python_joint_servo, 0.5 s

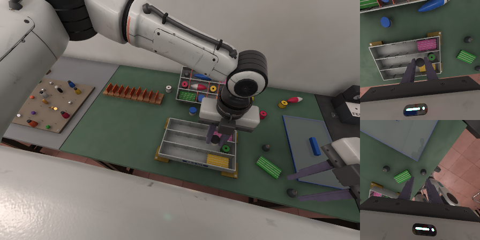R joints 101 87 -110 138 -86 78 -62, 269 -285 62, -7 18 -98, -93 -36 0, 41. L joints 101 3 -106 99 99 -73 93, 356 -50 63, 0 1 -100, -1 -100 -1, 28. Torso joints 328. Base. Camera 138 15 484, 54 12 -84, 22 -98 0
right.servo_j([1.768, 1.526, -1.925, 2.409, -1.509, 1.364, -1.082])
right.gripper.move(0.041)
left.servo_j([1.761, 0.050, -1.850, 1.735, 1.724, -1.283, 1.630])
left.gripper.move(0.028)
torso.move(0.328)
base.move(0.000, 0.000, 0.000)

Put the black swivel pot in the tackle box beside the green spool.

right.servo_j([1.732, 1.606, -1.946, 2.404, -1.546, 1.333, -1.076])
left.servo_j([1.752, 0.048, -1.855, 1.737, 1.711, -1.270, 1.639])
left.gripper.move(0.027)
